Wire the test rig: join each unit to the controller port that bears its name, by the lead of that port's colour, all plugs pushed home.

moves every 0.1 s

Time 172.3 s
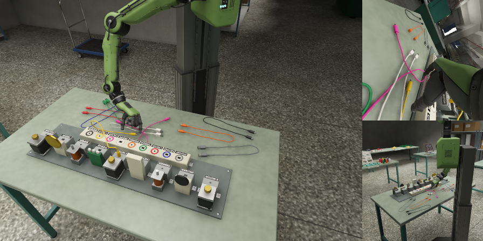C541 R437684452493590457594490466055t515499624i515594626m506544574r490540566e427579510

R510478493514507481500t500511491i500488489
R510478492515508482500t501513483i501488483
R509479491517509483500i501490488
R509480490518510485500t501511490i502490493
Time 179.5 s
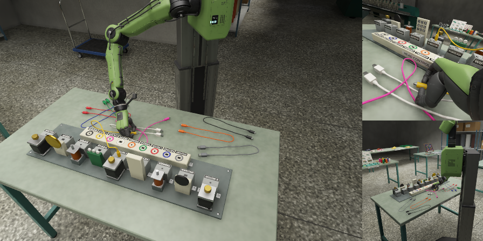C541 R437698454536593492489496401007t518527605i519555608m506543574r490540566e420598526

Ri500495499
Ri501495499
Rt499501501i500498498r500500499
Rt500504500i501496497m500500498r500500498
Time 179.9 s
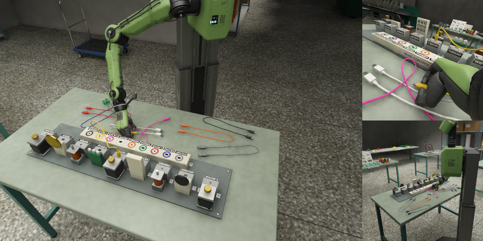C541 R437698454536593492489496401006t518527605i519552608m506543574r490540566e420598526

Rt499507499i501494496m500500497r500500497
Rt499506499m500500497r500500497
Rt499505499m500500497r500500497
Ri502491496m500500497r500500497
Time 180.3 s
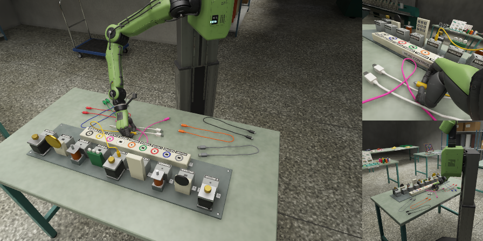C541 R437698454536593492489496401003t519531606i519554608m507544570r490540562e420598527

Rt499504498m500500497r500500497
hold
Rt498505498i500490494m500500497r500501497
Ri499489494m500500497
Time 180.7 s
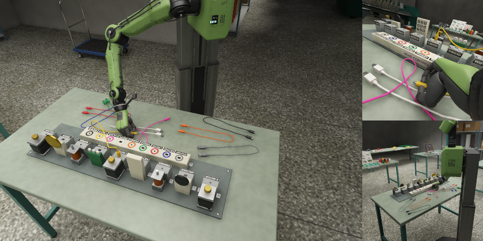C541 R437698454536593492489496401002t520532606i520555610m507544567r490541559e420598526

R499494499502499498500t499510495i501485490m500500497r500501498
R497483498505496496500t500515492i503480486m500501498r500501498
R497474497506489495500m500501498
R497469496504482495500t501516490i504480485
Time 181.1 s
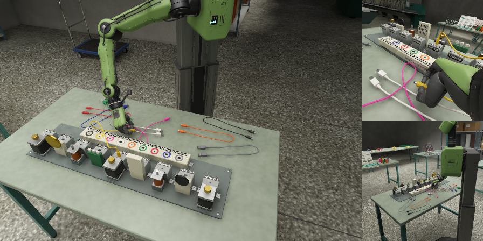C541 R436690453541591503501503400002t519532608i519554610m507545564r490542557e416589520

R495470496499476496500r500501499
R492474496492474498500
R490478497488474500500
R489478497485475501500
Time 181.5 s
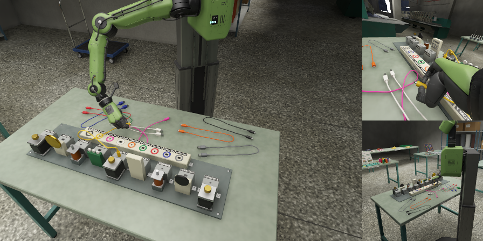C541 R432679452541591508538491408002t519532608i518554610m507545563r490543556e414581510

R489478497484476501500
R489478496482477502500
R489479496481478503500
R488481497480480503500
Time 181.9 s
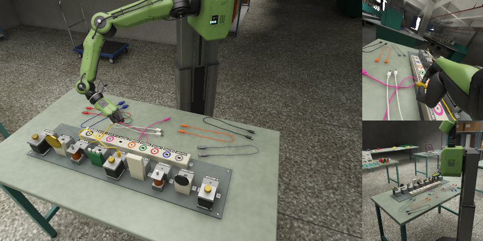C541 R427670450537593495567470432002t519532608i519554610m507545563r490543556e414580507

R487482497478482504500
R486484496476483505500
R486487496476485506500
R486490496475487506500
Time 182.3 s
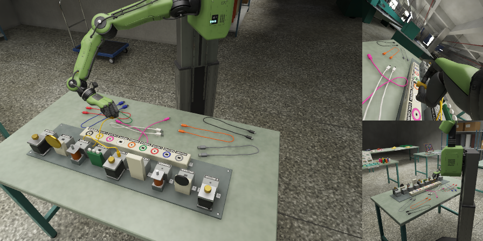C541 R420663447533590471583458463002t519532608i519554610m507545563r490543556e414581507

R485494496474489508500
R484497495474491510500
R484501495474494511500
R485504495474496512500
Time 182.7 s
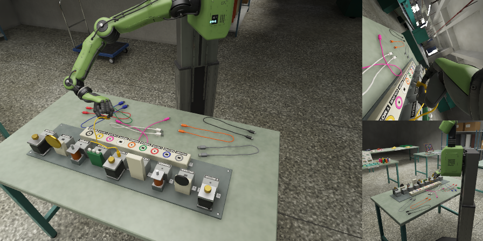C541 R413662444525577441592462490002t519532608i519554610m507545563r490543556e415586509

R485507495475497514500
R484509494475499516500
R484512494476501517500
R485514494478502518500
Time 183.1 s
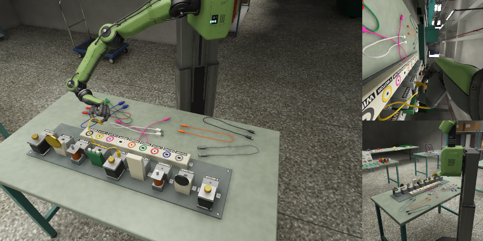C541 R406665440510555417599483501002t519532608i519554610m507545563r490543556e418593512

R487514494481502517500
R489512495485502515500
R493508497491502510500
hold
